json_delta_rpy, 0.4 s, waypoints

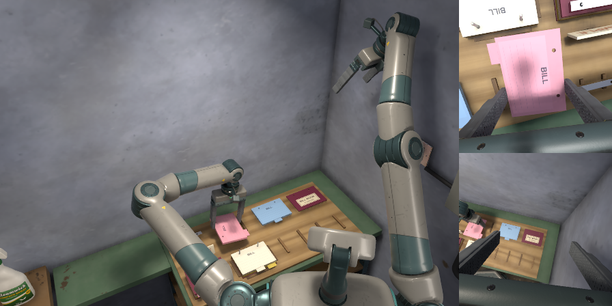R 671 -111 650, 39 34 -86, 59 -80 -4, 128. L 563 328 88, -7 13 -99, -45 88 14, 102. Base. Camera -530 170 1289, 79 9 -61, 8 -100 -5

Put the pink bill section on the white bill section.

{"right": {"position": {"x": -0.1, "y": 0.1, "z": 0.0}}, "left": {"position": {"x": -44.1, "y": -53.5, "z": 27.8}, "rotation": {"roll": -2.7, "pitch": -1.3, "yaw": -34.2}, "grip": 0.72}}
